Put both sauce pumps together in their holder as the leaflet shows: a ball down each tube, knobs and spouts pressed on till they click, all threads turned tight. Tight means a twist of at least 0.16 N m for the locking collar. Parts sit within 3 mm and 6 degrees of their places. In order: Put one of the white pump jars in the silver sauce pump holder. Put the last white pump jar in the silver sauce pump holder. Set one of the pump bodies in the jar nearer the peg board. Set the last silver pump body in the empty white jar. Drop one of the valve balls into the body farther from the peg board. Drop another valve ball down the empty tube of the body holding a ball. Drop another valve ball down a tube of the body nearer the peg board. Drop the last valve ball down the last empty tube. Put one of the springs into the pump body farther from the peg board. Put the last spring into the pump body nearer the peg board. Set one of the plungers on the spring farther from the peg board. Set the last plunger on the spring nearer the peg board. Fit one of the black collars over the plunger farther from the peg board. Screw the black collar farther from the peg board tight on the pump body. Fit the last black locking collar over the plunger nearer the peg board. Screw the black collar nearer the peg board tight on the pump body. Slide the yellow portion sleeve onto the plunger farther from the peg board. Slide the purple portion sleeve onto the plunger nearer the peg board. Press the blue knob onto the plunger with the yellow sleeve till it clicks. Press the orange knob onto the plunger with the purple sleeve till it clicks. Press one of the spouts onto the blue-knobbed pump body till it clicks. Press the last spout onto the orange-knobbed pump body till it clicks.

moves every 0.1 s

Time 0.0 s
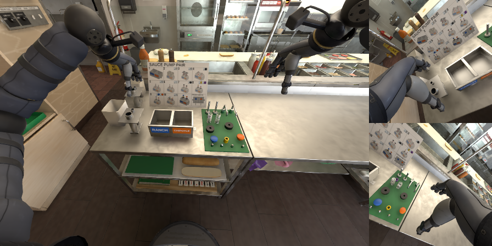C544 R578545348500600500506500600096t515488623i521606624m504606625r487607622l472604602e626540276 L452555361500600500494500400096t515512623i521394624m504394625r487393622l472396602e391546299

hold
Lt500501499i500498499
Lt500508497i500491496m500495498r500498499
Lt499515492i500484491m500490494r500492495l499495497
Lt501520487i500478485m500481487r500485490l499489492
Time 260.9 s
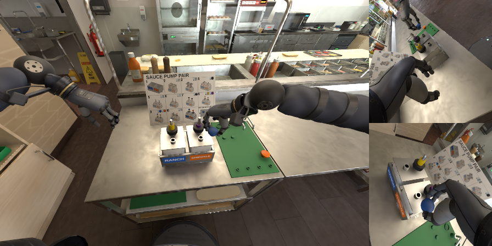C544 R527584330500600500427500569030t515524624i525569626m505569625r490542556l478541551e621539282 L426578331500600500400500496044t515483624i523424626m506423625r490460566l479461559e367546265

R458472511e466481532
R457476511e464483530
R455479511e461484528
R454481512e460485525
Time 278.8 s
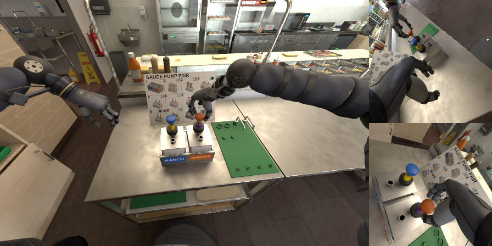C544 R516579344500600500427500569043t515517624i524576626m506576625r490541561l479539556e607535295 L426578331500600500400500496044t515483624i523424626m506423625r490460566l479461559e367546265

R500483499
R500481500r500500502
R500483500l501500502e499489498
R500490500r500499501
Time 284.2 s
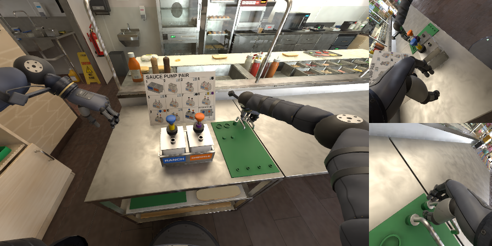C544 R593626387500600500585500553023t515528624i521567625m504566626r488565622l472568609e601556300 L426578331500600500400500496044t515483624i523424626m506423625r490460566l479461559e367546265

Rt500511500i500489500m500492500r500494500l500489500
Rt501501499i500500499m500499499r500498500l500497500
Rt502515494i499494497m500496497
Rt503528487i499487494m500492495
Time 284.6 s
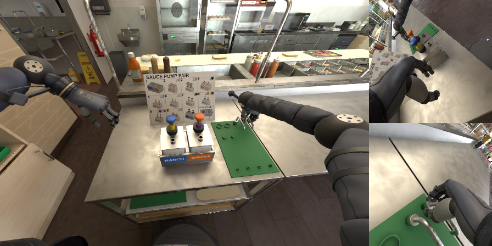C544 R593626387500600500585500553017t516533623i521564625m504565626r488561622l472562609e601556300 L426578331500600500400500496044t515483624i523424626m506423625r490460566l479461559e367546265

Rt503525489
Rt502521492i499486496m501490497r500498500l500499500
Rm501489496
Rt501520492
Ri499485495
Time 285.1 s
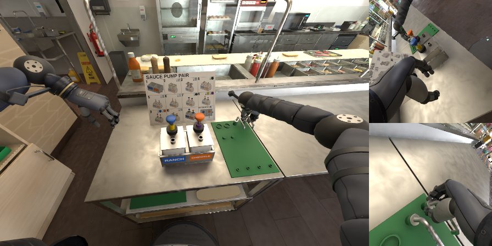C544 R593626387500600500584500553015t516534623i521564625m503565626r488559622l472561609e601556300 L426578331500600500400500496044t515483624i523424626m506423625r490460566l479461559e367546265

hold
R500497499
R500493499e501493500
R500486500
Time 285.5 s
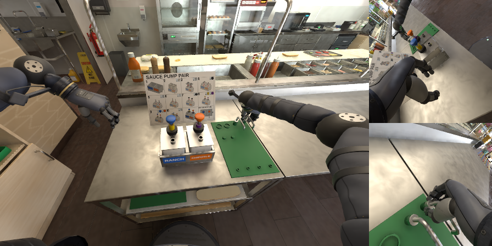C544 R593624387500600500584500553015t516534623i521564625m503565626r488559622l472561609e601555300 L426579331500600500400500496044t515483624i523424626m506423625r490460566l479461559e367546265

R499478499
R495466497
R489459494
R478462487t501522492i500484495e503479498
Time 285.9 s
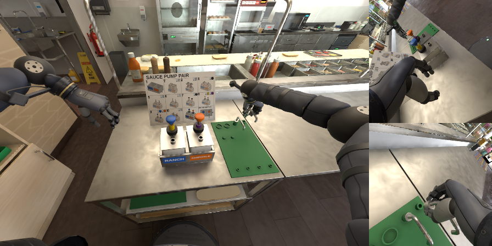C544 R589609385500600500585500553015t516534623i521564625m503565626r488559622l472561609e603549299 L426579331500600500400500496044t515483624i523424626m506423625r490460566l479461559e367546265

R466469480e501480498
R460473477t501526489i499483494m501488495e498484500
R459475477t503530486i498482493m501487494e495487502
R458476477t504531485i498482493m501486494e491485504
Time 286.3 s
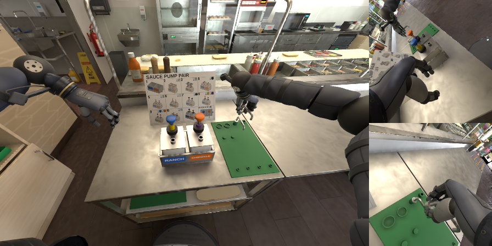C544 R572597375500600501584500553014t514534623i521563625m504565626r488559622l472561609e603541299 L426578331500600500400500496044t515483624i523424626m506423625r490460566l479461559e367546265

R458476477t505533484i499480492m501484494r500498500l500498500
R459475477
R458476477
R458476477e481483507
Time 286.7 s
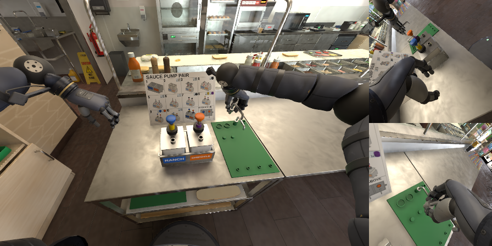C544 R554586365500600501584500553014t514535623i522563625m503565626r488557622l472559609e598535301 L426578331500600500400500496044t515483624i523424626m506423625r490460566l479461559e367546265

R458475477e476473506
R458476477e472462502
R458476476e468458499
R459475476e465457495
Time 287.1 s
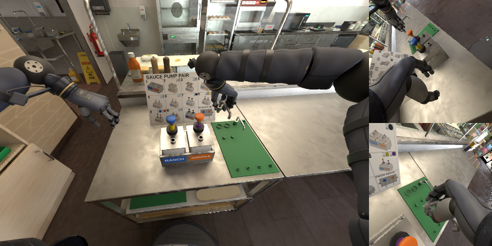C544 R535576354500600501585499553014t514535623i522563625m503565626r488557622l472559609e586520302 L426578331500600500400500496044t515483624i523424626m506423625r490460566l479461559e368546265

R459476477e463459492
R458480476e464471495
R456486475e465485499
R455495475499499500500t504525490i498484494m501485494e464494502
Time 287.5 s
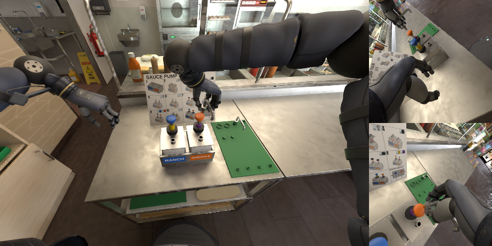C544 R516568344500600500584500553014t514535623i522563625m503565626r488557622l472559609e570507300 L426578331500600500400500496044t515483624i523424626m506423625r490460566l479461559e367546266

R455503475
R455509475t503521492i498486495m501487494e463507507
R456513475500500500500e464518511
R460517478t503524491i499485495e466524511
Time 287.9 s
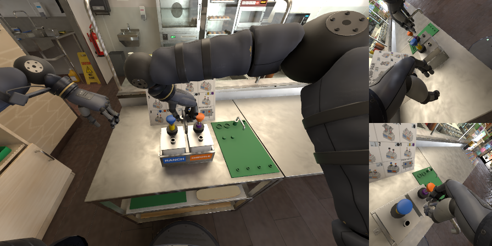C544 R499572334501600500584499554015t515533624i521563625m503564626r488557622l472559609e554510303 L426578331500600500400500496044t515483624i523424626m506423625r490460566l479461559e368546266

R466522481t503523491i499486495m501488495
R478527487
R490529494t503524491e490527510
R497527498e497527510
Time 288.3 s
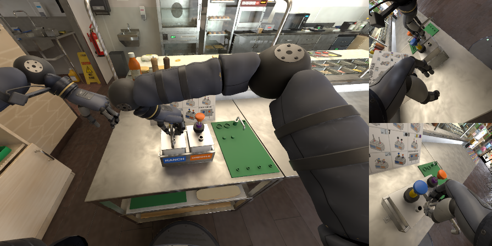C544 R488585328501600500584499554015t515533624i521562625m503564626r488557622l472559609e544520307 L426578331500600500400500496044t515483624i523424626m506423625r490460566l479461559e368546266

R500521499
R501511500
hold
R500500499
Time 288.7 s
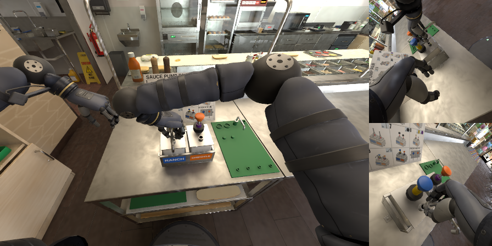C544 R488589328501600500584499554015t515533624i521562625m503563626r488557622l472559609e544524308 L426578331500600500400500496044t515483624i523424626m506423625r490460566l479461559e368546266

hold
hold
hold
R500500502497500500500
R500501503494500500500
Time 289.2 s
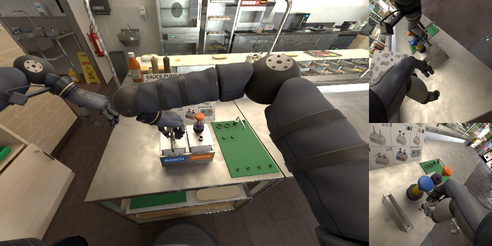C544 R488589328501600497584501554015t515533624i521562625m503563626r488557622l472559609e544525308 L426578331500600500400500496044t515483624i523424626m506423625r490460566l479461559e368546266

R501505502
R501509501498500500500
R500511500
R500511500e500511503
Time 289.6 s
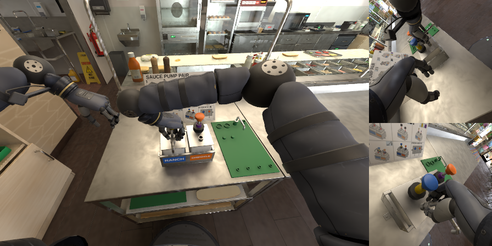C544 R488593328501600494584503554015t515533624i521562625m503564626r488557622l472559609e544528309 L426578331500600500400500496044t515483624i523424626m506423625r490460566l479461559e367546265

R500507500e501510503
hold
R500500500
hold
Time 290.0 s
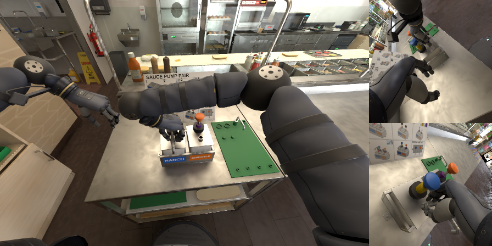C544 R488595328501600494584503554015t515533624i521562625m503563626r488557622l472559609e544530310 L426579331500600500400500496044t515483624i523424626m506423625r490460566l479461559e367546265

hold
R500503500
R500507500e501512503
R500509500e501517504
R500510500t502526490i499485495m501488495e501514503
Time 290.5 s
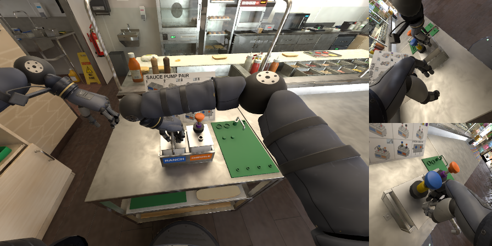C544 R488596329501600494584503554015t515533624i521562625m503563625r488557622l472559609e544534311 L426579331500600500400500496044t515483624i523424626m506423625r490460566l479461559e367546266

R500513500t503529487i499484494m501487494
R500515500t505534483i499482493m501488495
R500515500t505535483i499481493
R500513500t505535483
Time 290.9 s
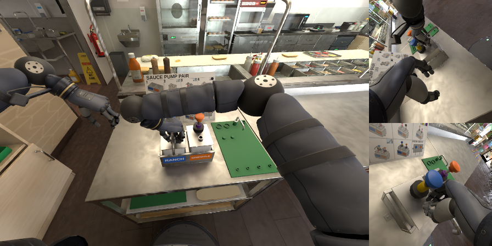C544 R488597329501600495584502554014t515534623i521562624m503563625r488557622l472559609e544536312 L426579331500600500400500496044t515483624i523424626m506423625r490460566l479461559e367546266

R500508500
R500502500
R500498500
R500494500
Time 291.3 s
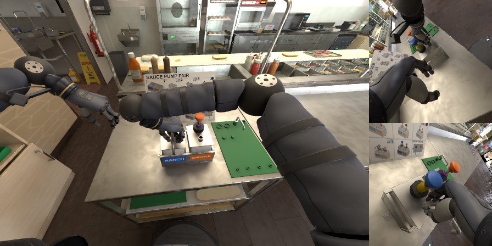C544 R488596328501600494584502554014t515534623i521562625m503564625r488557622l472559609e544535311 L426579331500600500400500496044t515483624i523424626m506423625r490460566l479461559e367546265

R501494500
R501495500
hold
Rt504532484m502486495
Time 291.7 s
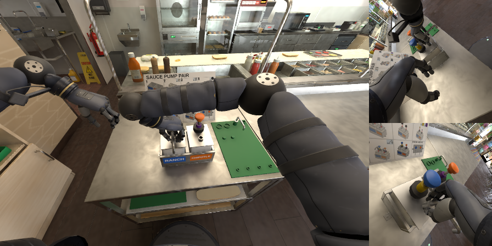C544 R488595328501600494584503554014t515535623i521563625m503564626r488557622l472559609e544535311 L426579331500600500400500496044t515483624i523424626m506423625r490460566l479461559e368546265

hold
hold
R500501500500501501500
R500504500500502501500
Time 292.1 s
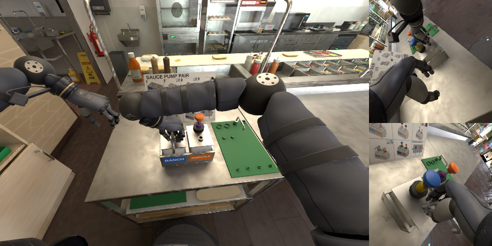C544 R488595328500600494585503553014t515534623i522563625m504564626r488557622l472559609e544535311 L426579331500600500400500496044t515483624i523424626m506423625r490460566l479461559e367546265

hold
R500500500500500500500t504531485i498482493
Rt503529487i499484494m500487495
Ri499483494
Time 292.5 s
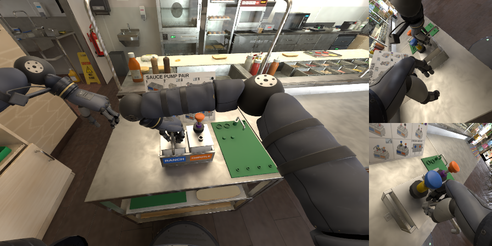C544 R488596329501600494585503552014t515534623i521563625m504564626r488557622l472559609e544535311 L426579331500600500400500496044t515483624i523424626m506423625r490460566l479461559e368546265

Rt502523491i499487495m501490496
Rt501510497i499495498m501496499
Rt500499500i499501500m501501500
R500498499t500499500i500502500m500502500r500502500l500502500
Rt500498500i500503500m500503500r500504500l500504500
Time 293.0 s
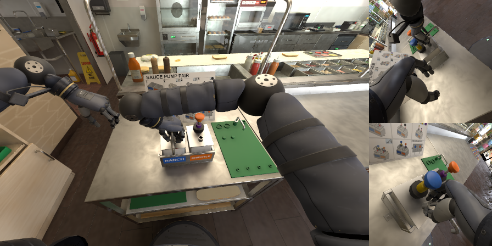C544 R488596328500600494585503553019t515532624i522565625m504567626r488558622l472560609e544535311 L426579331500600500400500496044t515483624i523424626m506423625r490460566l479461559e367546265

Rt500497500i500504500m500504500r500505500l500505500
Rt500489500i499509500m500509499r500515500l499513500
Rt500490500m500506499r500513500l500512500
R501499500t500493500i500504500m500502499
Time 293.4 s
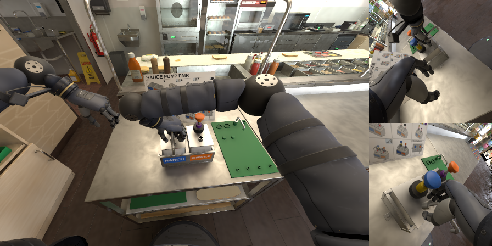C544 R488596328500600494585503553036t515522624i521573625m504574625r488572622l472573609e544535311 L426579331500600500400500496044t515483624i523424626m506423625r490460566l479461559e367546265

R501492500
R500482500l501501500
R500470500i500499500e501482496
R501459501e501470492
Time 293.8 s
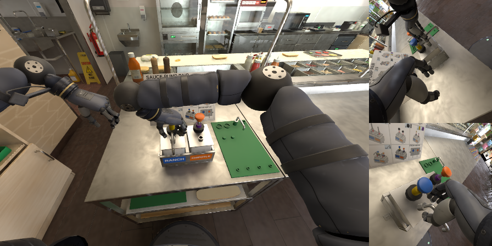C544 R488585328500600494585503553036t515521624i521573625m504572625r488573622l473575609e545531310 L426579331500600500400500496044t515483624i523424626m506423625r490460566l479461559e367546265

R512460507e510468492
R525467515501501500500e522476495
R536479522501502500500e530481496
R542490525e532477492
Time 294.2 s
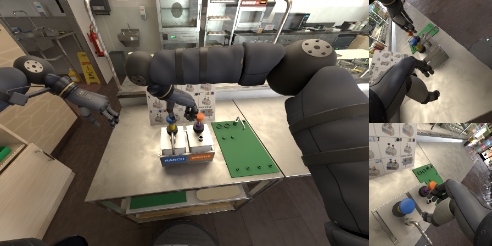C544 R500573336500600495586503551036t515521624i521572625m504572625r488573622l473575609e553519307 L426578331500600500400500496044t515483624i523424626m506423625r490460566l479461559e367546265

R544497526500501500500e530473488
R543498527501502500500e527476487
R543499527501502500500e528490492
R544503527501502500500e529502497
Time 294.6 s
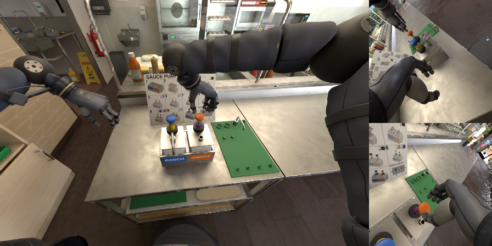C544 R519572348500600495587503549036t515521624i521572625m504572625r488573622l473575609e567510303 L426578331500600500400500496044t515483624i523424626m506423625r490460566l479461559e368546266

R543510527501502500500e528507499
R542516526501502500500
R540522524501502499500
R538525523
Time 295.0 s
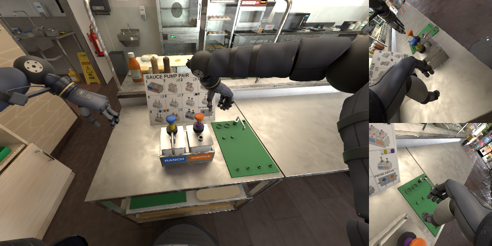C544 R537581359500600496589502546036t515521624i521572625m504572625r488573622l473575609e578515303 L426578331500600500400500496044t515483624i523424626m506423625r490460566l479461559e367546265

R537526523502501500500
R537526523502502500500
R538526523501502500500
R538526522501502500500
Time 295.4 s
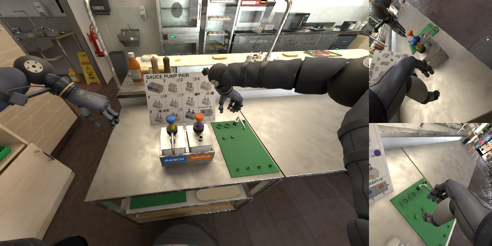C544 R554592370500600497590501544036t515521624i521572625m504572625r488573622l473575609e586523304 L426578331500600500400500496044t515483624i523424626m506423625r490460566l479461559e367546265

R537526522
R537526523501501500500
R537526523502502500500
R537526523
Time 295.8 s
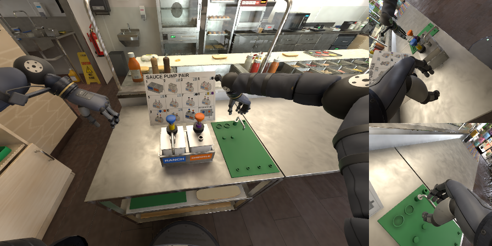C544 R569603379500600499590501543036t515521624i521572625m504572625r488573622l473575609e591532304 L426578331500600500400500496044t515483624i523424626m506423625r490460566l479461559e367546265

R531528519501501500500
R522529514501501499500e497517504
R512526508e496513503
R504520503e498512502
